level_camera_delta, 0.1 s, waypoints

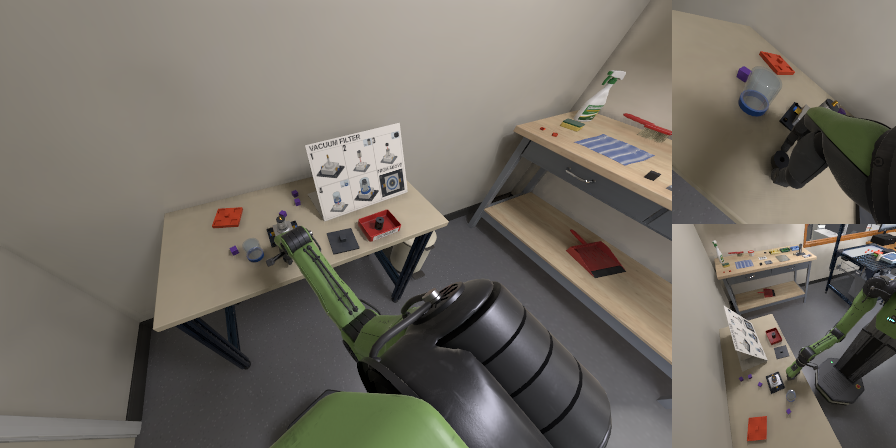R -172 679 454, 0 100 0, -53 0 85, 17, tips 15 25 125, 15 70 125, 6 43 74, -10 40 66. Head -38 48. Camera 1544, 0 74 67, 100 0 0

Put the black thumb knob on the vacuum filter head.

R500501500500500500493t500505500i500495500m500500499r500501499 E501500
